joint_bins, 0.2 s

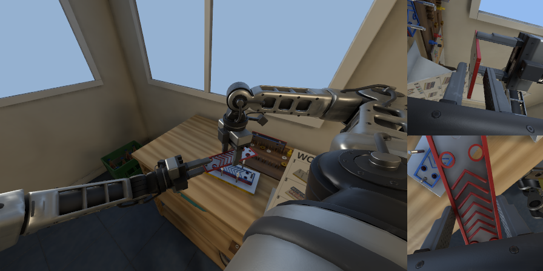R joints 75 91 -72 131 -88 92 -31, 297 -350 997, 0 -1 -100, -95 32 0, 57. L joints 85 -9 -127 74 -124 -44 121, 325 -266 990, -31 -95 1, 0 1 100, 25. Torso joints 440. Base. Camera 105 -58 1328, 60 -54 -59, -67 -75 0

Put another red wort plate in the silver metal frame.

128 128 128 128 128 128 128 110 129 128 128 129 128 129 129 57 128 128 128 128
